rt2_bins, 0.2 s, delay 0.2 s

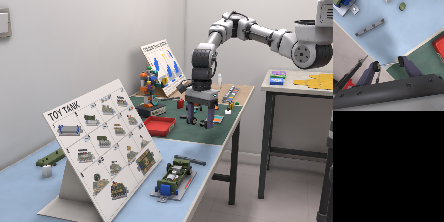R 580 178 101, 0 0 -100, 91 -41 0, 73. Base. Camera 254 1427 520, 33 -90 -28, -94 -34 1

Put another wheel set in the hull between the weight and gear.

0 128 171 128 128 127 147 96 128 128 128
